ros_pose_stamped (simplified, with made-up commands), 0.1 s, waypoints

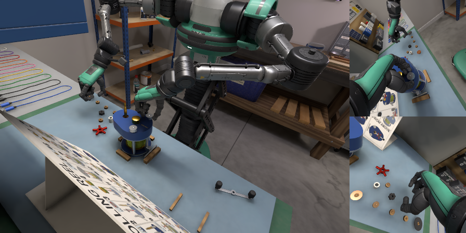R 492 -234 93, 1 0 -100, 100 -1 1, 19, tips 17 24 106, 17 71 107, 7 43 74, -10 40 66, -21 39 59. L 478 52 154, 0 -2 -100, -9 100 -2, 27, tips 15 -26 125, 24 -68 125, 6 -68 126, -10 -40 65, -21 -39 59. Base. Camera 857 358 525, -70 -38 -60, -56 82 12
right_pose: {position: {x: 0.4921, y: -0.2339, z: 0.0934}, orientation: {x: 0.710, y: 0.705, z: 0.001, w: 0.004}}
right_gripper: {position: 0.0185}
right_thumb: {thumb_x: 0.0171, thumb_y: 0.0236, thumb_z: 0.1063}
right_index: {index_x: 0.0170, index_y: 0.0708, index_z: 0.1074}
right_middle: {middle_x: 0.0067, middle_y: 0.0435, middle_z: 0.0740}
right_ring: {ring_x: -0.0098, ring_y: 0.0402, ring_z: 0.0662}
right_little: {little_x: -0.0210, little_y: 0.0391, little_z: 0.0594}
left_pose: {position: {x: 0.4776, y: 0.0515, z: 0.1543}, orientation: {x: -0.046, y: 0.999, z: -0.009, w: 0.001}}
left_gripper: {position: 0.0265}
left_thumb: {thumb_x: 0.0147, thumb_y: -0.0261, thumb_z: 0.1246}
left_index: {index_x: 0.0241, index_y: -0.0676, index_z: 0.1254}
left_middle: {middle_x: 0.0061, middle_y: -0.0678, middle_z: 0.1255}
left_ring: {ring_x: -0.0098, ring_y: -0.0401, ring_z: 0.0649}
left_little: {little_x: -0.0213, little_y: -0.0392, little_z: 0.0587}
base: {forward: 0.0000, left: 0.0000, turn_left: 0.000}

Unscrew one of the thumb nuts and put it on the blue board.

right_pose: {position: {x: 0.4924, y: -0.2338, z: 0.0935}, orientation: {x: 0.710, y: 0.705, z: 0.002, w: 0.003}}
right_gripper: {position: 0.0184}
right_thumb: {thumb_x: 0.0171, thumb_y: 0.0242, thumb_z: 0.1070}
right_index: {index_x: 0.0170, index_y: 0.0705, index_z: 0.1078}
right_middle: {middle_x: 0.0067, middle_y: 0.0435, middle_z: 0.0741}
right_ring: {ring_x: -0.0098, ring_y: 0.0399, ring_z: 0.0659}
right_little: {little_x: -0.0210, little_y: 0.0387, little_z: 0.0597}
left_pose: {position: {x: 0.4781, y: 0.0501, z: 0.1500}, orientation: {x: 0.382, y: 0.924, z: -0.014, w: -0.008}}
left_gripper: {position: 0.0254}
left_thumb: {thumb_x: 0.0147, thumb_y: -0.0264, thumb_z: 0.1240}
left_middle: {middle_x: 0.0061, middle_y: -0.0680, middle_z: 0.1256}
left_ring: {ring_x: -0.0098, ring_y: -0.0401, ring_z: 0.0661}
left_little: {little_x: -0.0211, little_y: -0.0393, little_z: 0.0589}
base: {forward: -0.0002, left: 0.0000, turn_left: 0.000}
